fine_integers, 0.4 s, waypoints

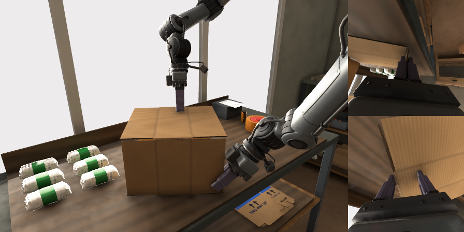R 435 -100 1061, 2 26 -96, 7 96 26, 60. L 356 145 908, 66 -5 -75, 7 100 0, 7. Base. Camera 512 688 1325, -7 -93 -35, -100 8 -3
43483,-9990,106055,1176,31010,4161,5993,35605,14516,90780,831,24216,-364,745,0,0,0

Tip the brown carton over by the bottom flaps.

42182,-10249,107908,1207,30835,3906,5683,35555,14556,90789,840,24241,-350,0,2,18,-1
